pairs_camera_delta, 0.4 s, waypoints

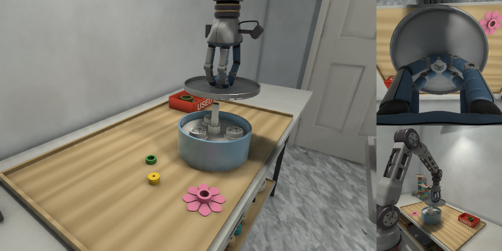R 89 -118 592, -1 90 44, -57 36 -74, 6, tips 19 -11 145, 18 11 145, -18 13 146, -18 -14 146. Base. Camera 362, 1 -90 -44

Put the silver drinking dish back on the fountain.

position x=-16 y=+30 z=-20 rotation rx=-0.3 ry=-0.1 rz=+0.1 grip=-6 thumb thumb_x=+0 thumb_y=+5 thumb_z=-2 index index_x=+0 index_y=-10 index_z=-4 middle middle_x=+0 middle_y=-11 middle_z=-5 ring ring_x=+0 ring_y=+13 ring_z=-5
